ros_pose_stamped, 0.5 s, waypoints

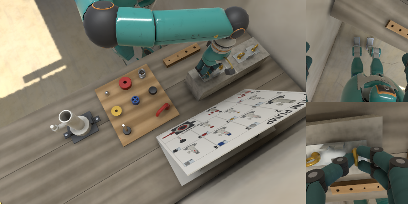R 544 -184 975, 0 0 -100, -44 -90 0, 0, tips 0 -10 146, 12 8 147, -12 8 145. L 424 117 1176, 0 0 -100, 0 -100 0, 126, tips 0 75 145, 12 -74 147, -12 -74 147. Camera 601 -567 1568, -23 28 -93, 80 60 -1
right_pose: {position: {x: 0.5444, y: -0.1838, z: 0.9751}, orientation: {x: 0.974, y: -0.228, z: 0.000, w: 0.001}}
right_gripper: {position: 0.0004}
right_thumb: {thumb_x: 0.0000, thumb_y: -0.0098, thumb_z: 0.1464}
right_index: {index_x: 0.0115, index_y: 0.0077, index_z: 0.1466}
right_middle: {middle_x: -0.0115, middle_y: 0.0077, middle_z: 0.1453}
left_pose: {position: {x: 0.4236, y: 0.1172, z: 1.1764}, orientation: {x: 1.000, y: 0.000, z: 0.000, w: 0.000}}
left_gripper: {position: 0.1261}
left_thumb: {thumb_x: 0.0000, thumb_y: 0.0751, thumb_z: 0.1454}
left_index: {index_x: 0.0115, index_y: -0.0741, index_z: 0.1465}
left_middle: {middle_x: -0.0115, middle_y: -0.0741, middle_z: 0.1465}

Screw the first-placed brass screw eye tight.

right_pose: {position: {x: 0.5452, y: -0.1835, z: 0.9793}, orientation: {x: 0.977, y: -0.214, z: 0.000, w: 0.001}}
right_gripper: {position: 0.0024}
right_thumb: {thumb_x: 0.0000, thumb_y: -0.0111, thumb_z: 0.1462}
right_index: {index_x: 0.0115, index_y: 0.0092, index_z: 0.1461}
right_middle: {middle_x: -0.0115, middle_y: 0.0097, middle_z: 0.1455}
left_pose: {position: {x: 0.4239, y: 0.1170, z: 1.1762}, orientation: {x: 1.000, y: 0.000, z: 0.000, w: 0.000}}
